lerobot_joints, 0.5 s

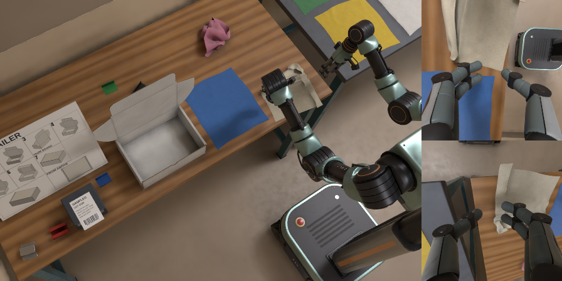R joints 26 -8 88 8 -113 -83, 539 -128 910, 0 26 -97, 0 97 26, 30, tips 0 -24 146, 12 24 146, -12 23 147. L joints 26 -6 87 13 -112 7, 539 125 909, 0 -30 -95, -100 0 0, 30, tips 0 24 146, 12 -23 146, -12 -23 146. Torso joints 761. Base. Camera 66 858 2476, 28 -25 -93, -55 -83 6
{"right_j1.pos": 25.9, "right_j2.pos": -7.9, "right_j3.pos": 87.7, "right_j4.pos": 8.3, "right_j5.pos": -112.6, "right_j6.pos": -83.3, "right_grip.pos": 24, "right_thumb_x.pos": 0.0, "right_thumb_y.pos": -24.1, "right_thumb_z.pos": 145.6, "right_index_x.pos": 11.5, "right_index_y.pos": 23.5, "right_index_z.pos": 146.4, "right_middle_x.pos": -11.5, "right_middle_y.pos": 23.0, "right_middle_z.pos": 146.7, "left_j1.pos": 25.7, "left_j2.pos": -6.5, "left_j3.pos": 87.3, "left_j4.pos": 12.8, "left_j5.pos": -111.9, "left_j6.pos": 7.5, "left_grip.pos": 24, "left_thumb_x.pos": 0.0, "left_thumb_y.pos": 24.4, "left_thumb_z.pos": 145.5, "left_index_x.pos": 11.5, "left_index_y.pos": -23.5, "left_index_z.pos": 146.4, "left_middle_x.pos": -11.5, "left_middle_y.pos": -22.7, "left_middle_z.pos": 146.3, "t1.pos": 761.3, "forward.pos": 0.0, "left.pos": 0.0, "turn_left.pos": 0.0}

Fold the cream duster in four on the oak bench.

{"right_j1.pos": 25.8, "right_j2.pos": -7.8, "right_j3.pos": 87.8, "right_j4.pos": 8.4, "right_j5.pos": -112.6, "right_j6.pos": -83.3, "right_grip.pos": 24, "right_thumb_x.pos": 0.0, "right_thumb_y.pos": -24.5, "right_thumb_z.pos": 145.5, "right_index_x.pos": 11.5, "right_index_y.pos": 23.2, "right_index_z.pos": 146.3, "right_middle_x.pos": -11.5, "right_middle_y.pos": 23.2, "right_middle_z.pos": 146.7, "left_j1.pos": 25.7, "left_j2.pos": -6.5, "left_j3.pos": 87.3, "left_j4.pos": 13.0, "left_j5.pos": -111.8, "left_j6.pos": 7.6, "left_grip.pos": 25, "left_thumb_x.pos": 0.0, "left_thumb_y.pos": 24.4, "left_thumb_z.pos": 145.5, "left_index_x.pos": 11.5, "left_index_y.pos": -23.4, "left_index_z.pos": 146.5, "left_middle_x.pos": -11.5, "left_middle_y.pos": -22.6, "left_middle_z.pos": 146.1, "t1.pos": 761.3, "forward.pos": -7.2, "left.pos": -1.3, "turn_left.pos": 0.1}
